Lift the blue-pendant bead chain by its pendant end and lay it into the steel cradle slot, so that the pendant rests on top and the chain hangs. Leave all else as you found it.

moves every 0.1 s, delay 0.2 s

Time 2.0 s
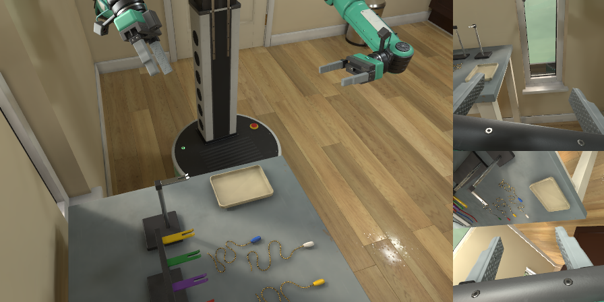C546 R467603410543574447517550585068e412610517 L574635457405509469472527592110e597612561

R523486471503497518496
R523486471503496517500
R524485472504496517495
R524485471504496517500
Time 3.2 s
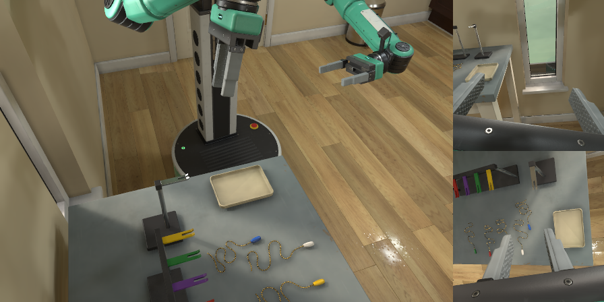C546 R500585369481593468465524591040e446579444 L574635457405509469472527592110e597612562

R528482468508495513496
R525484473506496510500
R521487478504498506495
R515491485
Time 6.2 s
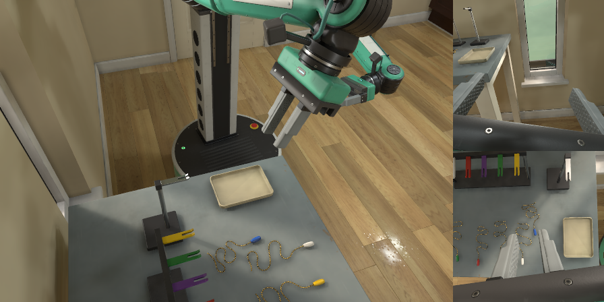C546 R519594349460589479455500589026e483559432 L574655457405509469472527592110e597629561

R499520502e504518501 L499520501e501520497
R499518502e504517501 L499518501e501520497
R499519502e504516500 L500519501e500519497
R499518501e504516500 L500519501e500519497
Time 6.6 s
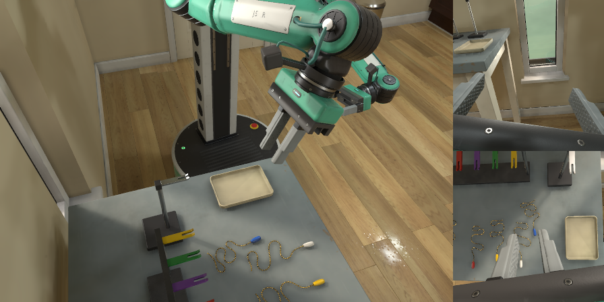C546 R519603349460589479455500589026e483568432 L574664457405509469472527592110e597638561

R499520501e504517501 L499520500e500520496
R499519502e504518500 L499520500e501520497
R499519502e504517500 L499519501e501520498
R499519502e504517500 L500519501e500520497
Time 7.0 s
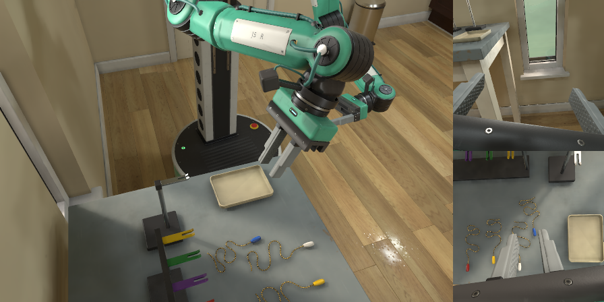C546 R519612349460589479455500589026e483577432 L574673457405509469472527592110e597647561

R499519502e504517500 L500519501e500520497
R499520502e504518501 L499520501e500520497
R499520501e504517501 L499520501e500520497
R499520501e504517500 L499520501e500520497
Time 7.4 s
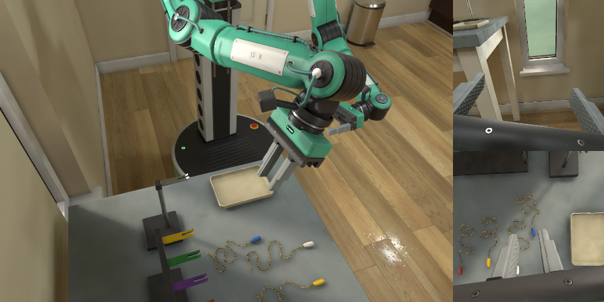C546 R519621349460589479455500589026e483586432 L574682457405509469472527592110e597656561

R499519502e504517500 L500519501e501520497
R499519502e503518500 L500519501e501520497
R499520502e504518500 L500520501e500520497
R499519501e504517500 L499519501e500520497
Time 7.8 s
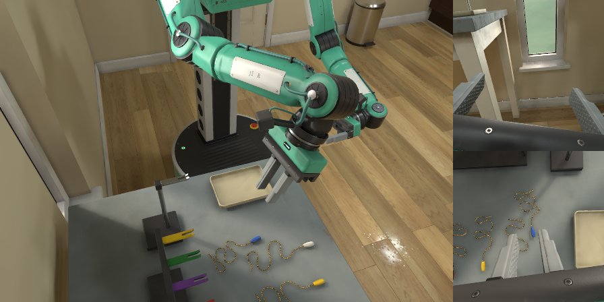C546 R519630349460589479455500589026e483595432 L574691457405509469472527592110e597665561

R499518501e504516500 L499518500e501520497
R499519502e504518500 L500520500e501520497
R499521502e503519501 L500521501e500520497
R499519502e504517500 L499519501e500519498
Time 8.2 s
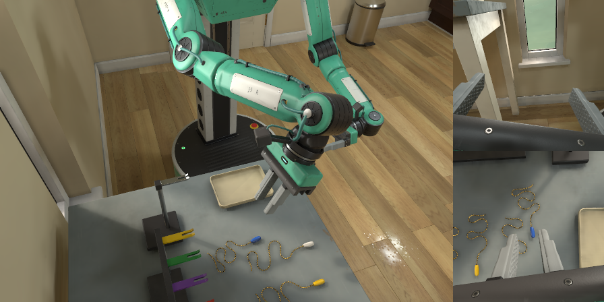C546 R519639349460589479455500589026e483604432 L574700457405509469472527592110e597674561

R499518501e504516500 L499518501e500519498
R499518501e504516500 L500518501e500519498
R499519502e503517500 L500519501e500519497
R499518502e503517500 L499519500e501519497
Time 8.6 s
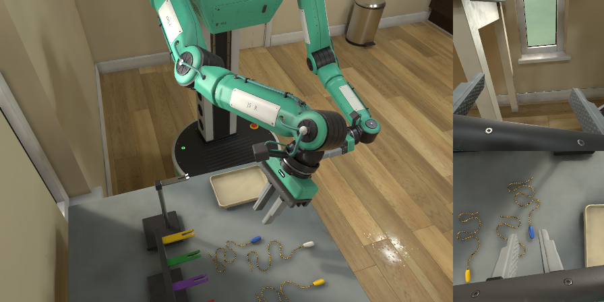C546 R519648348460589479455500589026e483613432 L574709457405509469472527592110e597683561

R499517501e504516500 L499517500e501520498
R500514501e504515500 L500514501e501520499
R500511502e503512500 L500511501e501517499
R499507502e503507500 L500508501e500510498
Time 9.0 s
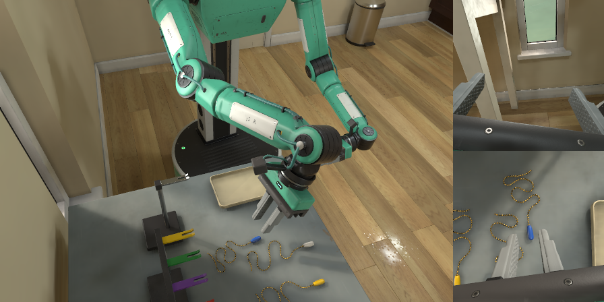C546 R519656348460589479455500589026e483622432 L574717457405509469472527592110e597692561

R498503501e503502500 L499504501e500504497
hold
hold
hold
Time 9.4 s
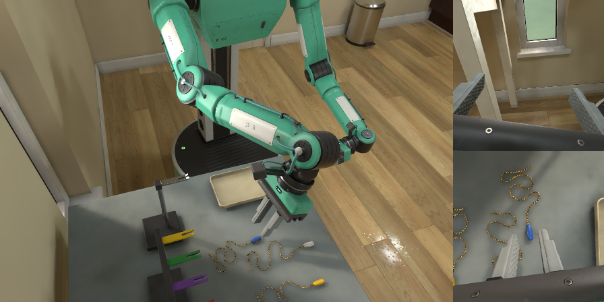C546 R519659349460589479455500589026e483627432 L574720458405509469472527592110e597697562

R499503501
R498507501
R497511501
R496514500
R496515499
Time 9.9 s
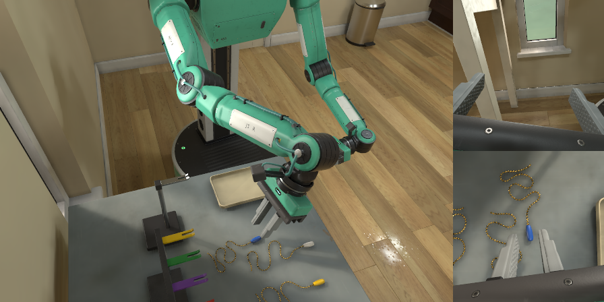C546 R519661348460589479455500589026e483627432 L574720458405509469472527592110e597697562

R497513500
R498510501
R498507501
R498503501
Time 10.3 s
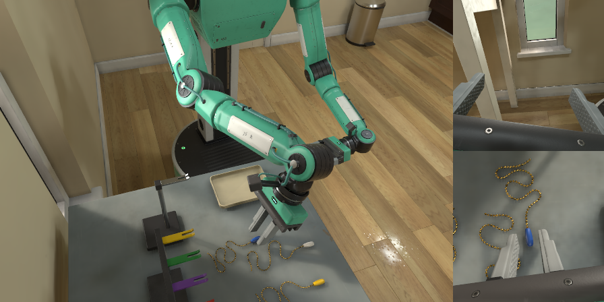C546 R517667348460589480455500589026e482630432 L574720458405509469472527592110e597697562

hold
hold
hold
R499499501500499500474
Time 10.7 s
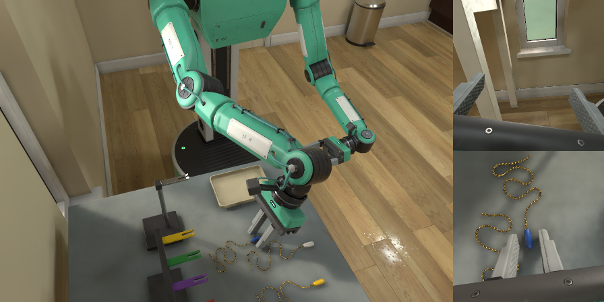C546 R517669348460589479455500589026e482631433 L574720458405509469472527592110e597697562

hold
hold
hold
R499497502
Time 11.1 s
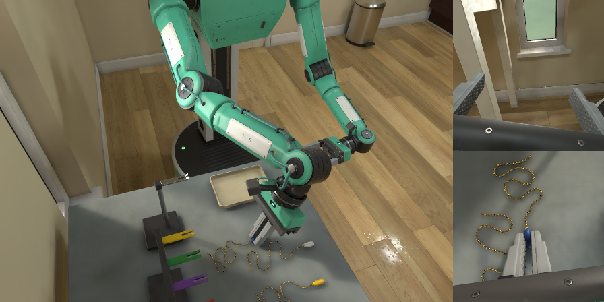C546 R517669347460589479454500589009e482631433 L574720458405509469472527592110e597697562

R499493502
R498486501
R496479499
R492474497499501499500
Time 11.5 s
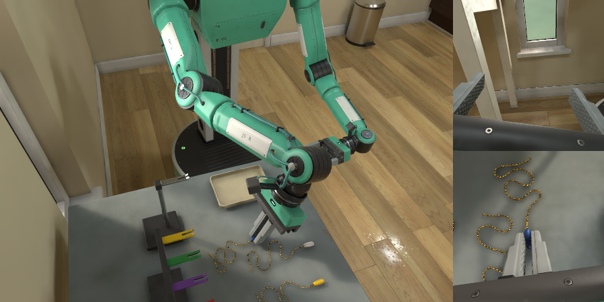C546 R517668348460589479454500589009e482631432 L574720458405509469472527592110e597697562

R486470495498501498500
R483466493497500496500
R484461493496500495500
R487458495496501496500
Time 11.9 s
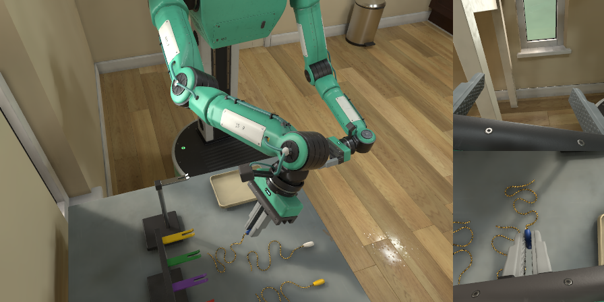C546 R513656345462590478455503589009e479627431 L574720458405509469472527592110e597697562

R493456499496501496500
R498454501496501495500
R500455501496501495500e497477496
R499455501496501495500
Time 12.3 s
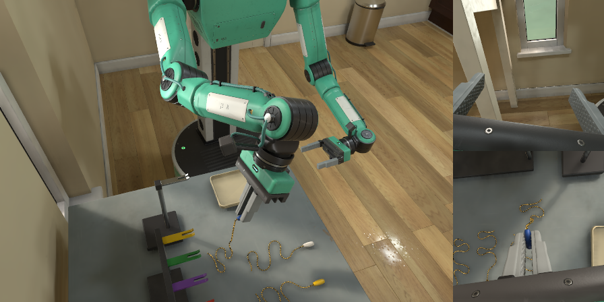C546 R509637343468591472456512589009e473622428 L574720458405509469472527592110e597697562

R499456501496501494500 L500499500
R500456501497501494500
R500454502497501495500
R500455502496501495500
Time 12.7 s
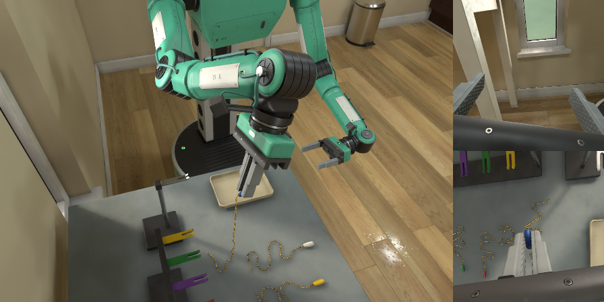C546 R509618343476592468459520589009e472613426 L574720457405509469472527592110e597697561

R499456501496501495500
R499460501497500496500
R499465502497500496500
R500473502
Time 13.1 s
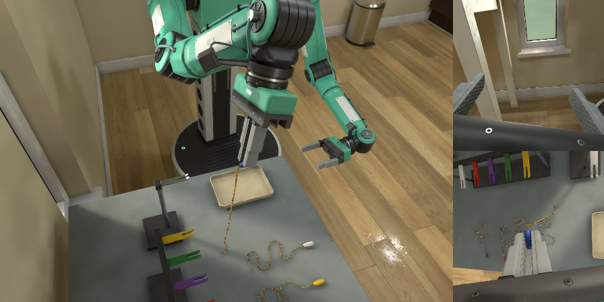C546 R509598343483592464462528588009e473602426 L574720457405509469472527592110e597697561

R500483501499500498500
R500491501
R499496501
R499498502
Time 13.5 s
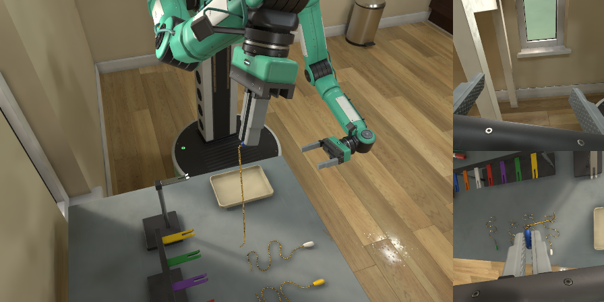C546 R509589343486591462463531587009e474594427 L574720457405509469472527592110e597697561

hold
hold
hold
hold
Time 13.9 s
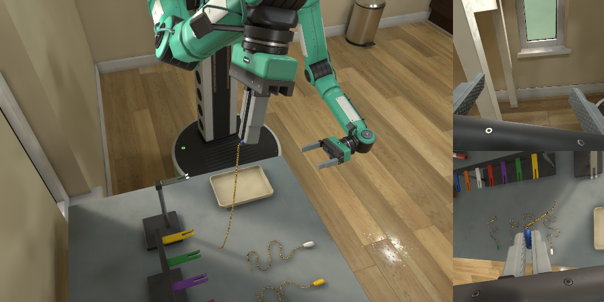C546 R509588343486591462463531587009e474593427 L574720457405509469472527592110e597697561

hold
hold
hold
hold
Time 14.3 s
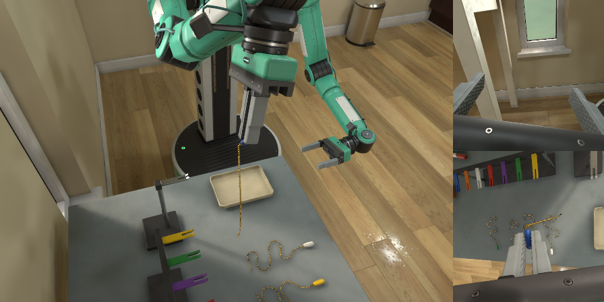C546 R509588343486591462463531587009e474593427 L574720457405509469472527592110e597697561

hold
hold
hold
hold
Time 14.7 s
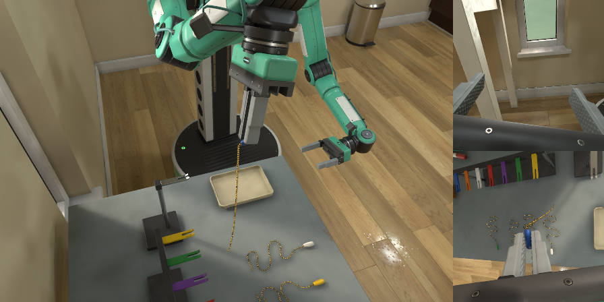C546 R509588343486591462463531587009e474593427 L574720457405509469472527592110e597697561

hold
hold
hold
hold
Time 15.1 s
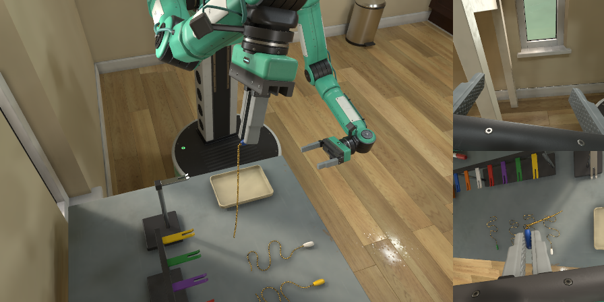C546 R509588343486591462463531587009e474593427 L574720457405509469472527592110e597697561

hold
hold
hold
hold
